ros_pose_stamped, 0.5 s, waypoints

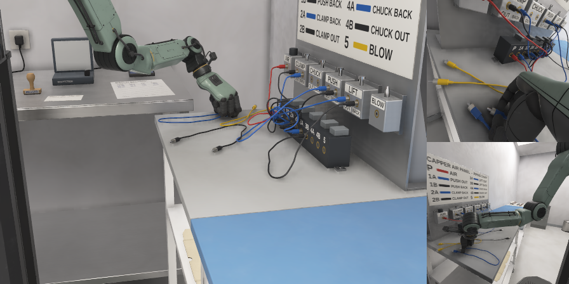R 567 339 -3, 15 18 -97, 57 -82 -6, 0, tips 22 42 128, 25 68 130, 8 53 82, -13 49 73. Base. Camera 219 -1326 477, 17 93 -32, 98 -18 -1
pose: {position: {x: 0.5668, y: 0.3387, z: -0.0032}, orientation: {x: -0.948, y: -0.294, z: -0.101, w: 0.065}}
gripper: {position: 0.0000}
thumb: {thumb_x: 0.0218, thumb_y: 0.0424, thumb_z: 0.1279}
index: {index_x: 0.0246, index_y: 0.0683, index_z: 0.1296}
middle: {middle_x: 0.0083, middle_y: 0.0528, middle_z: 0.0817}
ring: {ring_x: -0.0133, ring_y: 0.0486, ring_z: 0.0729}
base: {forward: 0.0000, left: 0.0000, turn_left: 0.000}

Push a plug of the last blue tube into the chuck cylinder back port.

pose: {position: {x: 0.5509, y: 0.3163, z: 0.0226}, orientation: {x: -0.956, y: -0.268, z: -0.100, w: 0.067}}
thumb: {thumb_x: 0.0248, thumb_y: 0.0602, thumb_z: 0.1189}
index: {index_x: 0.0276, index_y: 0.0528, index_z: 0.1211}
middle: {middle_x: 0.0083, middle_y: 0.0540, middle_z: 0.0770}
ring: {ring_x: -0.0133, ring_y: 0.0508, ring_z: 0.0681}
